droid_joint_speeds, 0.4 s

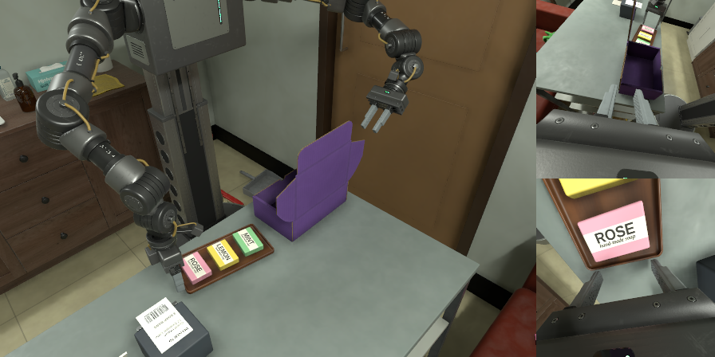R joints 68 45 -102 69 -58 -5 35, 521 -440 806, 0 0 -100, 98 -20 0, 85. L joints 79 39 -99 64 -39 46 39, 632 221 1006, 3 -81 -58, -100 -2 -2, 30. Torso joints 847. Base. Camera 1193 -676 1609, -60 52 -61, 68 73 -5

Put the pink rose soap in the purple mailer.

[0.05, 0.15, 0.21, 0.27, 0.00, 0.27, -0.03, 0.06, 0.00, -0.01, -0.01, -0.03, 0.00, 0.02, 0.00, 0.73, -0.001, 0.000, 0.000, 0.000]
